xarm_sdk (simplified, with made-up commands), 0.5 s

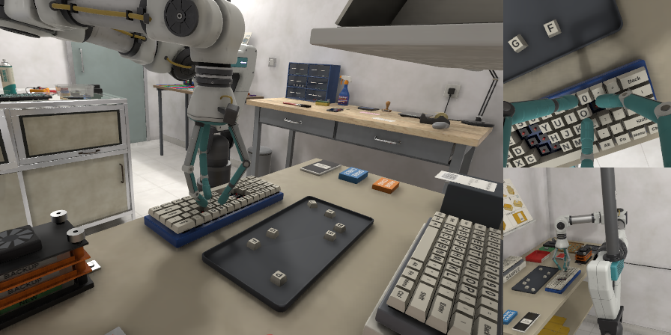R 427 -418 61, -1 1 -100, -81 -59 0, 24, tips 0 -19 200, 16 9 199, -16 9 200. Base. Camera 801 -766 300, -60 73 -33, 76 65 7
arm.set_servo_cartesian([426.9, -417.9, 61.3, 179.9, 0.4, -54.1])
arm.set_gripper_position(117)
arm.move_thumb(0.0, -18.7, 199.5)
arm.move_index(15.9, 9.0, 199.4)
arm.move_middle(-15.6, 9.2, 199.7)
base.move(0.0, 0.0, 0.0)

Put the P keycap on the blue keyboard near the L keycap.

arm.set_servo_cartesian([556.9, -442.5, 56.6, 180.5, 0.0, -49.1])
arm.set_gripper_position(119)
arm.move_thumb(0.0, -19.4, 199.4)
arm.move_index(16.4, 9.0, 199.7)
arm.move_middle(-16.2, 9.8, 199.6)
base.move(-0.2, -0.1, 0.0)
